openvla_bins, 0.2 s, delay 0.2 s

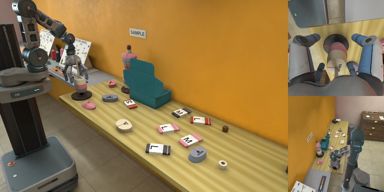R -460 -123 1428, 11 94 33, 98 -5 -16, 126, tips 0 -73 158, 72 0 158, 0 73 158, -72 0 158. Base. Camera 634, -1 -90 -44

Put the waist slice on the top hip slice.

123 104 125 139 127 137 187 128 131 128 124 128 128 128 124 128 131 128 128 128 128 128
